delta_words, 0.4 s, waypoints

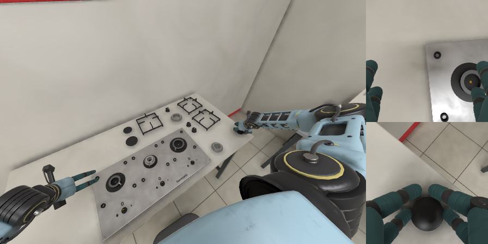R 395 646 527, 12 88 46, 97 0 -26, 7, tips 19 -13 128, 19 9 127, -19 27 131, -19 -27 131. L -434 536 146, -24 87 44, 87 0 49, 112, tips 19 66 131, 19 -66 131, -19 -66 131, -19 66 131. Base. Camera 671, 0 74 67, 100 0 0

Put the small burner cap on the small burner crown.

R left 43 up 38 near 16 ccw 4 close 1t500500500i500500500m500483496r500517495 L right 1i500500500m500500500r500500500
